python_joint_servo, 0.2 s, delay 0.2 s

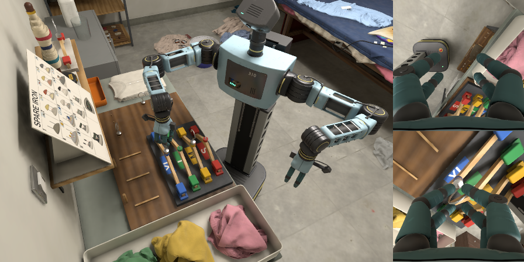R joints 86 35 -77 89 -94 100 37, 515 -144 218, 0 0 -100, -96 -28 0, 8, tips 19 -12 132, 19 12 131, -19 12 131, -19 -13 132. L joints 104 93 -93 123 -85 99 31, 359 380 229, 0 0 -100, 100 0 0, 54, tips 18 35 131, 19 -35 131, -19 -34 131, -19 35 131. Torso joints 729. Base. Camera 1030 374 1091, -55 -38 -75, -58 81 2
right.servo_j([1.503, 0.603, -1.352, 1.546, -1.634, 1.748, 0.645])
right.gripper.move(0.008)
right.move_thumb(0.019, -0.012, 0.132)
right.move_index(0.019, 0.012, 0.131)
right.move_middle(-0.019, 0.012, 0.131)
right.move_ring(-0.019, -0.013, 0.132)
left.servo_j([1.807, 1.615, -1.623, 2.155, -1.476, 1.730, 0.544])
left.gripper.move(0.054)
left.move_thumb(0.018, 0.035, 0.131)
left.move_index(0.019, -0.035, 0.131)
left.move_middle(-0.019, -0.034, 0.131)
left.move_ring(-0.019, 0.035, 0.131)
torso.move(0.729)
base.move(0.000, 0.000, 0.000)

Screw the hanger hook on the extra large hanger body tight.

right.servo_j([1.530, 0.594, -1.346, 1.534, -1.614, 1.772, 0.000])
right.gripper.move(0.009)
right.move_thumb(0.019, -0.013, 0.132)
right.move_index(0.019, 0.013, 0.131)
right.move_ring(-0.019, -0.013, 0.131)
left.servo_j([1.807, 1.615, -1.623, 2.156, -1.477, 1.730, 0.544])
left.move_index(0.019, -0.036, 0.131)
left.move_middle(-0.019, -0.035, 0.131)
left.move_ring(-0.019, 0.035, 0.130)
